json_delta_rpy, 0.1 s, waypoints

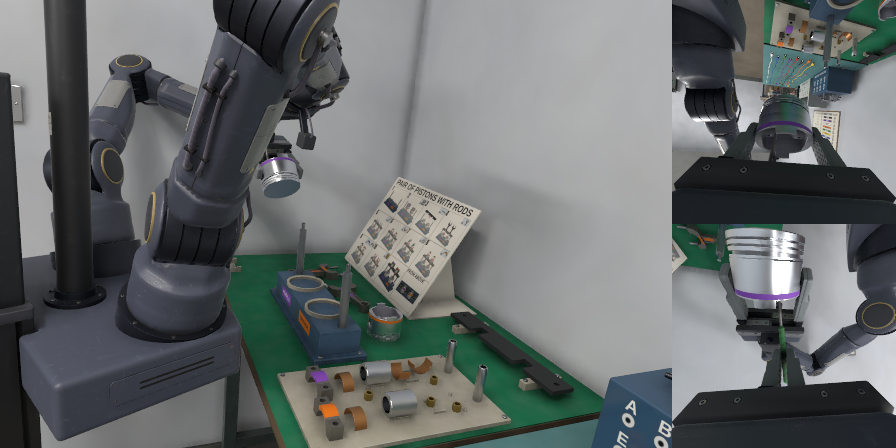R 306 -25 416, 20 87 -45, -98 18 -9, 7. L 317 -66 330, -25 -92 -31, 97 -26 -1, 72. Base. Camera -284 -789 484, 71 66 -25, 70 -71 10

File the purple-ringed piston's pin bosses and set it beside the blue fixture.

{"right": {"position": {"x": 24.5, "y": 6.4, "z": 39.4}, "rotation": {"roll": 1.2, "pitch": 5.5, "yaw": -4.8}, "grip": 0.00}, "left": {"position": {"x": -0.1, "y": 0.7, "z": 0.5}, "rotation": {"roll": 0.3, "pitch": 0.1, "yaw": 0.1}, "grip": 0.57}, "base": {"forward": 0.0, "left": 0.4, "turn_left": 0.0}}
